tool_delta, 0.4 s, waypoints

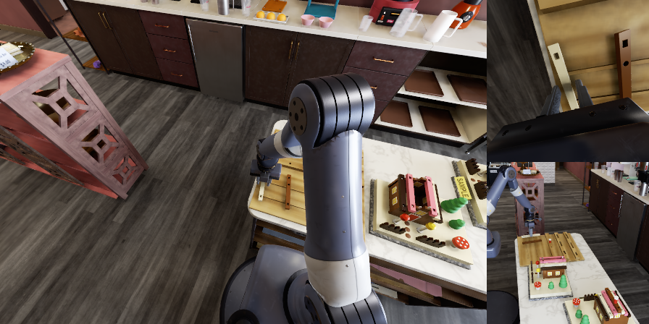R 84 710 391, 0 100 0, 98 0 -20, 32. Base. Camera 751, 0 82 57, 100 0 0

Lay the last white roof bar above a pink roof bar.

R500500509500500500479 B500500500
